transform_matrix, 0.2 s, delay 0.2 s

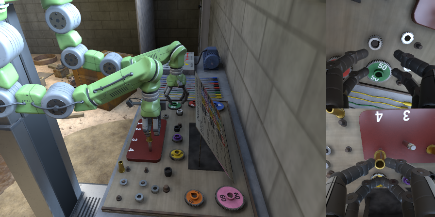R 491 -91 127, 0 0 -100, 1 100 0, 12, tips 18 -15 146, 18 13 146, -18 4 146, -18 -6 146. L 560 222 88, 0 0 -100, -97 -26 0, 41, tips 18 29 146, 18 -28 147, -18 -28 147, -18 28 147. Base. Camera 625 -765 656, -11 84 -53, 99 11 -4
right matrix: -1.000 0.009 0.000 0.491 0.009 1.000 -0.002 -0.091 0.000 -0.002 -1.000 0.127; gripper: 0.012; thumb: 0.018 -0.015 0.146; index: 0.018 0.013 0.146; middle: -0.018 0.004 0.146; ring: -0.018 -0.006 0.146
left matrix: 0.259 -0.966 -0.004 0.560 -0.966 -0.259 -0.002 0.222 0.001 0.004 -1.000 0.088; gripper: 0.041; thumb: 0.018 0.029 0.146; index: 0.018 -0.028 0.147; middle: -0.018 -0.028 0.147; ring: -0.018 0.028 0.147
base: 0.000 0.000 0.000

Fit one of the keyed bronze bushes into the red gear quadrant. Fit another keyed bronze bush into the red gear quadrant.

right matrix: -1.000 0.009 0.002 0.491 0.009 1.000 -0.001 -0.090 -0.002 -0.001 -1.000 0.117; gripper: 0.000; thumb: 0.018 0.000 0.140; index: 0.018 -0.009 0.136; middle: -0.018 -0.018 0.133; ring: -0.018 0.014 0.134
left gripper: 0.042; index: 0.018 -0.029 0.147
